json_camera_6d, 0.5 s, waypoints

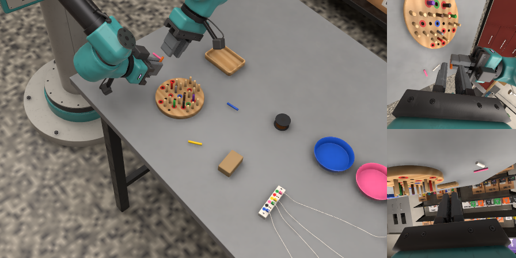R -102 -161 1226, 64 -2 77, -56 -70 45, 5. L -55 -202 1199, -52 72 46, -64 3 -77, 20. Camera 990, 5 -57 -82
{"right": {"position": [-0.102, -0.161, 1.226], "rotation": [-0.526, 0.718, 0.457, -0.562, -0.696, 0.447], "gripper": 0.005}, "left": {"position": [-0.055, -0.202, 1.199], "rotation": [0.567, 0.689, -0.451, -0.642, 0.026, -0.767], "gripper": 0.020}}

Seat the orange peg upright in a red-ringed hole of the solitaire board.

{"right": {"position": [-0.101, -0.162, 1.228], "rotation": [-0.517, 0.721, 0.461, -0.567, -0.692, 0.447], "gripper": 0.000}, "left": {"position": [-0.067, -0.185, 1.211], "rotation": [0.559, 0.697, -0.449, -0.652, 0.035, -0.757], "gripper": 0.020}}
